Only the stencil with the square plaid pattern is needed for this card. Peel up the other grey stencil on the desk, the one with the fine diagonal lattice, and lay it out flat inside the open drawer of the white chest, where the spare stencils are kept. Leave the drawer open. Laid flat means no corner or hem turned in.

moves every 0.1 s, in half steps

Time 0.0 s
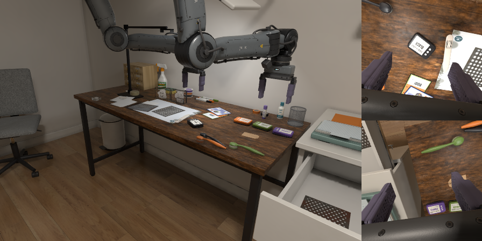C521 R589560463500600500425500566094e510512420 L516569539500600500425500566094e432509506

hold
R500504500 L500504500
R500516500e500516500 L500516500e500516500
R500532500e500534500 L500532500e500534500
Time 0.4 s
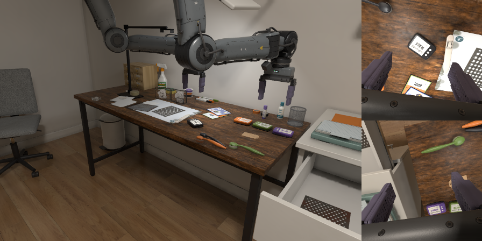C521 R589563463500600500425500566094e510513420 L516572539500600500425500566094e432510506

R499546498e500542500 L500546500e500542500
R500550500e500542500 L500550500e500540500
R500548500e500540500 L500546500e500540500
R498540501e500540500 L500540500e500540500
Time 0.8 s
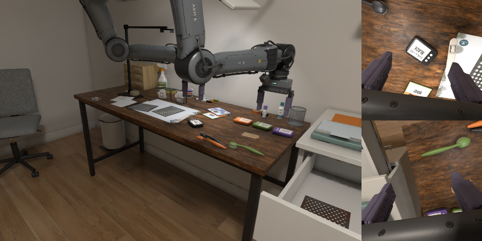C521 R589574463500600500425500566094e510523420 L516582539500600500425500566094e432519506

R500538500e500540500 L500540500e500540500
R500538500e500540500 L500538500e500540500
R500538500e500540500 L500538500e500540500
R500538500e500540500 L500538500e500540500
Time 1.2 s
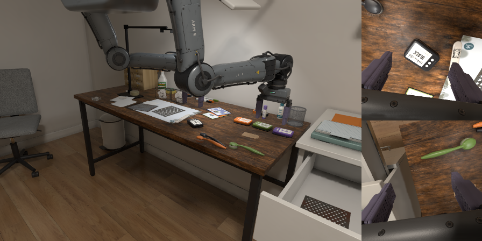C521 R589581463500600500425500566094e510532420 L516590539500600500425500566094e432528506

R500530500e500540500 L500530500e500540500
R500514500e500528500 L500514500e500528500
hold
hold
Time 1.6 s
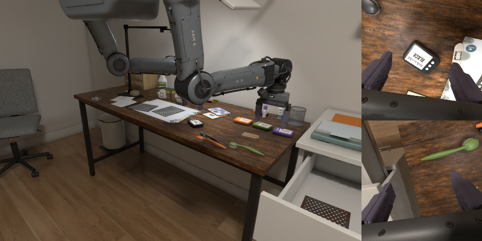C521 R589585463500600500425500566094e510537420 L516594539500600500425500566094e432534506

hold
hold
hold
B500502500
B500508500
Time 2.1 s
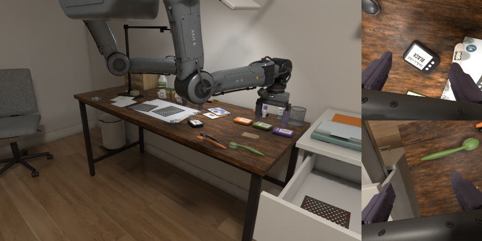C521 R589585463500600500425500566094e510537420 L516594539500600500425500566094e432534506

B500516500
B500524500
B500530500
B500537500
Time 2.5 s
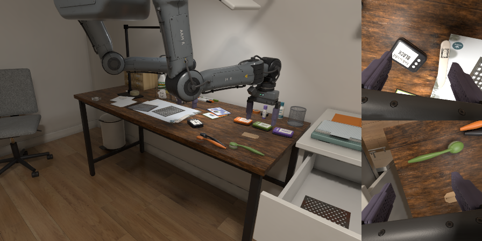C521 R581585470500600500425500566094e503537426 L507594546500600500425500566094e425534512

B499543500
B499549500
B500554500
B500558499
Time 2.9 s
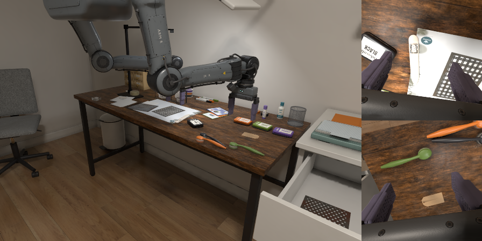C521 R564585485500600500425500566094e486537440 L490594561500600500425500566094e409534526

B500562499
B499565500
B499568500
B500569500
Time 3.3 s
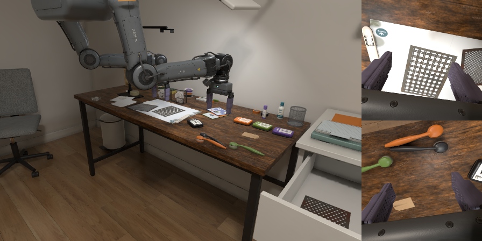C521 R541585504500600500425500567094e465537459 L468594580500600500425500567094e387534545

B500570500
B499570500
B499570500
B500568500
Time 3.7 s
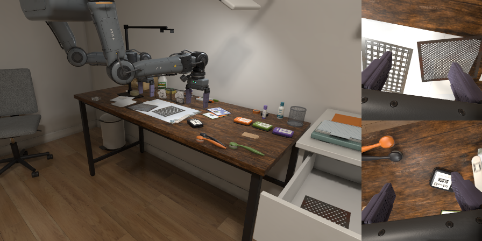C521 R518585525500600500425500567094e441537480 L445594601500600500425500567094e363534566

B500566500
B500563499
B500559499
B499554500
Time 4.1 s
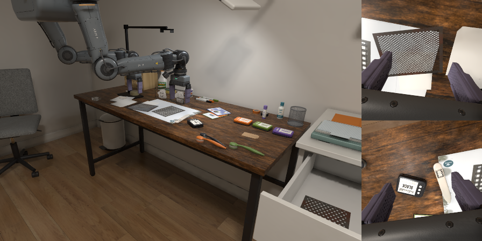C521 R497585543500600500425500567094e420537499 L424594620500600500425500567094e342534585

L502500499 B499549500
B500544500
B500538500
B500531500
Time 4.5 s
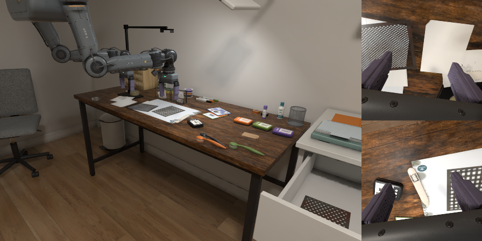C521 R484585555500600500425500567094e405537512 L411594631500600500425500567094e327534598

B500525500
B500518500
R502500499 B500510500
hold
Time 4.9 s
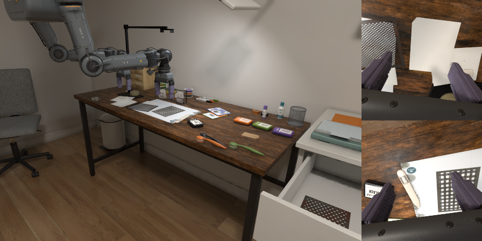C521 R478585560500600500425500567094e399537517 L405594637500600500425500567094e321534603

hold
hold
hold
R490502510500498500500
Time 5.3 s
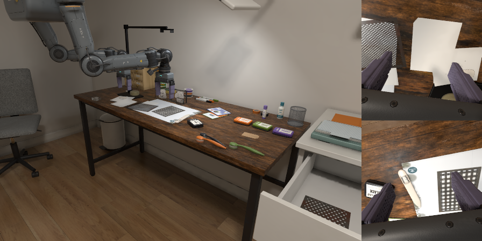C521 R478585560500600500425500567094e399537517 L406594636500600500425500567094e321534603

R480506522 L496500502
R464512543500494500500 L492500507
R449514560500490500500 L490500510
R437518573500490500500 L487500514
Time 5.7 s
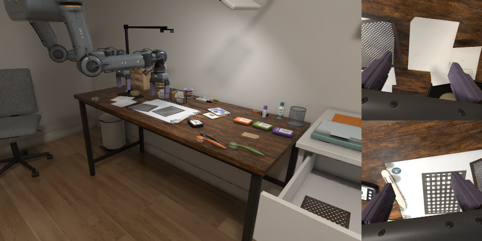C521 R469588571500600500422500562094e397538517 L404594638500600500425500567094e320534603

R433520578500488500500 L482500517
R431522579500486500500 L478500519
R431524579501486502500 L477500520
R433526578501486502500 L475500521
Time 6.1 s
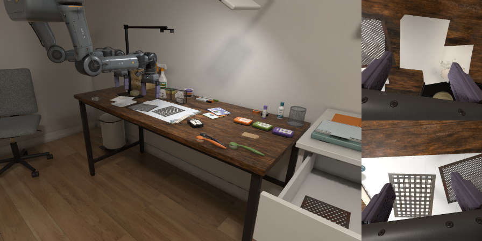C521 R454593588500600500416500554094e395537519 L399594642500600500425500567094e318535603

R435528577500486500500 L475500521
R439528572502488499500 L479500520
R444530565503492501500 L482502517
R449534560501494502500 L484502513
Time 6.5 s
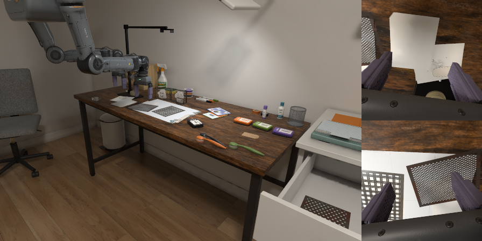C521 R441600604500600500412500547094e396537525 L394594646500600500425500567094e315535603

R454536553500492500500 L489500508
R467530539 L494498506
R480524522500496500500 L496500505
R491512509
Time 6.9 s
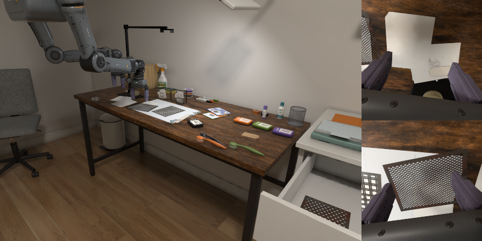C521 R435606611500600499410500544094e396535531 L393594647500600500425500567094e314536603

hold
hold
R502500499
hold
hold
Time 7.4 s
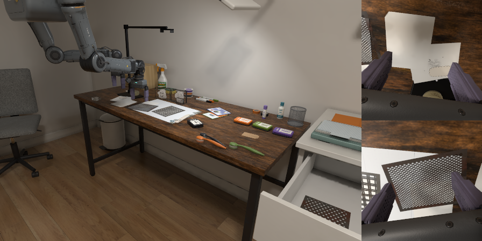C521 R435606611500600500410500544094e396535531 L393594647500600500425500567094e314536603

hold
hold
R502500499
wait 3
R498508501
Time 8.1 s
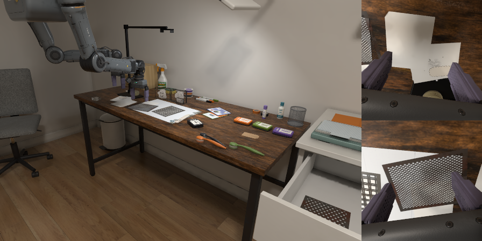C521 R435606611500600500410500544094e396535531 L393594647500600500425500567094e314536603

R496518502
R493528504501498502500
R491536505
R494532506502500499500
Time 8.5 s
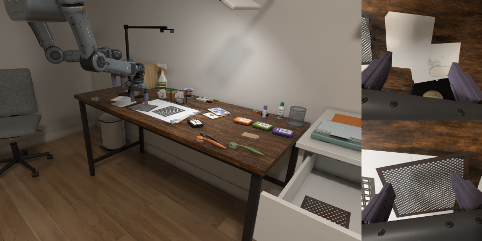C521 R434612612499600500410499543094e396535533 L393594647500600500425500567094e314536603

R497520504
R498510501
hold
hold
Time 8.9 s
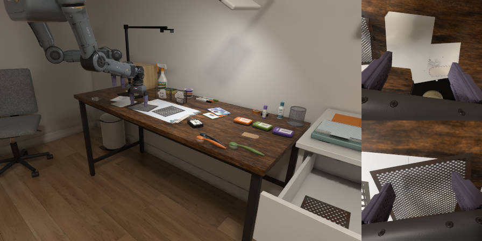C521 R433615612500600500410500543094e396535533 L393594647500600500425500567094e314536603

hold
R500504500
R502512499
R502516499
R500516500
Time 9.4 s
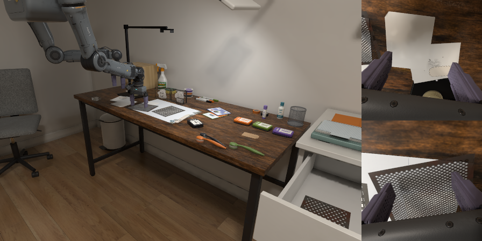C521 R433617612500600500410500543094e396535534 L393594647500600500425500567094e314536603

R500516500498500501500
R500514500
R500514500
R498514496
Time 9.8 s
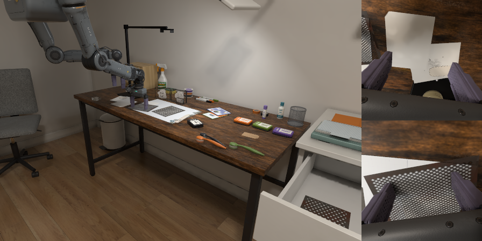C521 R433620612500600500410500543094e397534535 L393594647500600500425500567094e314536603

R497514495
R497518490
R495524487
R494526485
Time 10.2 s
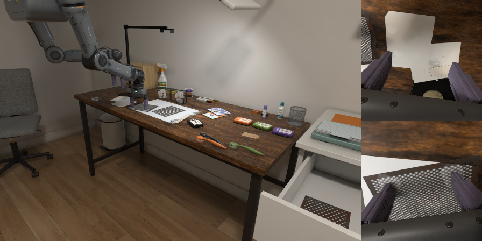C521 R433621612500600500410500543094e397534535 L393594648500600500425500567094e314535603

R493528483498500501490
R493528483498500501490
R493528483498500501490
R493530483
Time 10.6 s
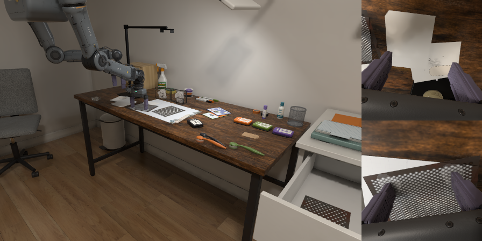C521 R433621612500600500410500543094e397534535 L393594648500600500425500567094e314536603

hold
R491530484498498501490
R491530484498500501490
R493530483498500501490
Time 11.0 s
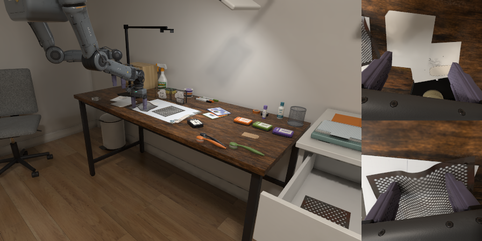C521 R433621612500600501410500543070e397534535 L393594648500600500425500567094e314536603

R491532484498500501490
R491532484498500501490 L496500497
R491530484498500501490
R489530483498500501490
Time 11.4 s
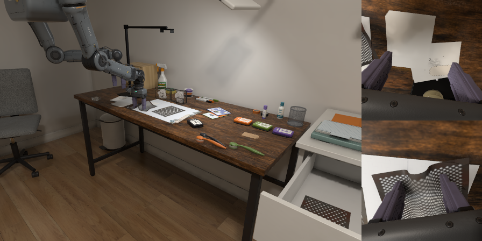C521 R434621612500600501410500543053e397534535 L393594648500600500425500567094e314536603

R489530483498500501490
R491532484496500502490
R491532484496500502490
R490532485498500501490
